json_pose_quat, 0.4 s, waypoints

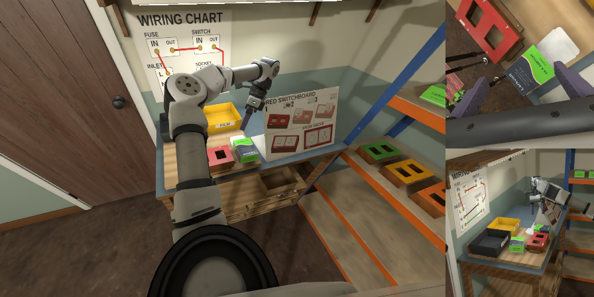R 756 -164 192, -21 34 -92, 89 -33 -33, 99. Base. Camera 249 -9 599, 67 -8 -74, -12 -99 0
{"arm": {"position": [0.756, -0.164, 0.192], "rotation": [0.205, -0.816, -0.541, -0.008], "gripper": 0.099}, "base": [0.000, 0.000, 0.000]}

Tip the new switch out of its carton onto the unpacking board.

{"arm": {"position": [0.732, -0.166, 0.194], "rotation": [0.155, -0.915, -0.324, -0.186]}}
